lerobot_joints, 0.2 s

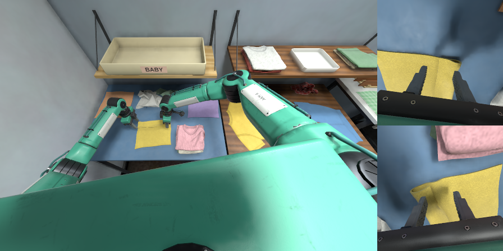R joints 72 5 -115 68 84 -52 -12, 591 49 62, 2 13 -99, -98 18 1, 50. L joints 33 28 -39 74 48 -86 -77, 623 262 64, -2 -14 -99, 98 -18 0, 50. Torso joints 792. Base. Camera 122 -11 806, 49 -9 -87, -18 -98 0
{"right_j1.pos": 72.2, "right_j2.pos": 5.1, "right_j3.pos": -114.8, "right_j4.pos": 67.5, "right_j5.pos": 84.2, "right_j6.pos": -52.0, "right_j7.pos": -12.3, "right_grip.pos": 45, "left_j1.pos": 33.3, "left_j2.pos": 27.9, "left_j3.pos": -38.9, "left_j4.pos": 73.8, "left_j5.pos": 48.3, "left_j6.pos": -86.0, "left_j7.pos": -77.2, "left_grip.pos": 45, "t1.pos": 792.2, "forward.pos": 0.0, "left.pos": 0.0, "turn_left.pos": 0.0}

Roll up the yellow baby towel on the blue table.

{"right_j1.pos": 72.2, "right_j2.pos": 5.2, "right_j3.pos": -114.8, "right_j4.pos": 67.7, "right_j5.pos": 84.1, "right_j6.pos": -51.9, "right_j7.pos": -12.1, "right_grip.pos": 45, "left_j1.pos": 33.3, "left_j2.pos": 27.9, "left_j3.pos": -38.9, "left_j4.pos": 73.8, "left_j5.pos": 48.3, "left_j6.pos": -86.0, "left_j7.pos": -77.2, "left_grip.pos": 45, "t1.pos": 792.2, "forward.pos": -0.1, "left.pos": -0.2, "turn_left.pos": 0.0}
